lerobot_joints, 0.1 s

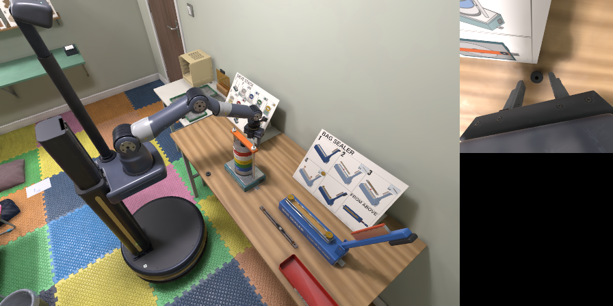R joints 12 79 36 0 65 -34, 690 -132 39, 0 0 -100, 38 -93 0, 50. Torso joints 535. Base. Camera 47 -959 1051, 34 60 -72, 83 -55 -6
{"j1.pos": 11.8, "j2.pos": 78.6, "j3.pos": 36.2, "j4.pos": 0.0, "j5.pos": 65.3, "j6.pos": -33.9, "grip.pos": 46, "t1.pos": 534.6, "forward.pos": 0.0, "left.pos": 0.0, "turn_left.pos": 0.0}

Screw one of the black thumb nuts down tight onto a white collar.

{"j1.pos": 11.9, "j2.pos": 81.0, "j3.pos": 34.9, "j4.pos": 0.0, "j5.pos": 64.2, "j6.pos": -34.0, "grip.pos": 46, "t1.pos": 534.6, "forward.pos": 0.1, "left.pos": -0.1, "turn_left.pos": 0.0}
